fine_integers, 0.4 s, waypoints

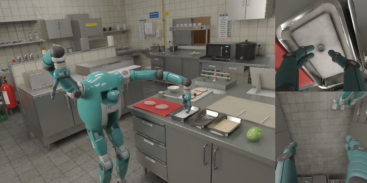R 386 -456 442, 0 0 -100, 0 100 0, 126, tips 0 -75 146, 12 74 147, -12 74 147. L 540 479 54, 0 0 -100, 87 -49 0, 37, tips 0 28 146, 12 -26 147, -12 -26 147. Base. Camera 1518 -891 792, -72 62 -32, 67 74 -9
38596,-45627,44190,-6,-31387,26,12610,0,-7490,14558,1151,7367,14672,-1152,7367,14672,54020,47934,5413,27129,15784,35,3675,0,2768,14573,1151,-2621,14663,-1152,-2614,14668,0,0,0

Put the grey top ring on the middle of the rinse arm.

38576,-45608,44209,-6,-31388,26,12610,0,-7489,14559,1151,7364,14674,-1152,7364,14674,54063,47860,3342,27130,15788,57,3634,0,2770,14579,1151,-2564,14651,-1152,-2651,14709,-15,1,0
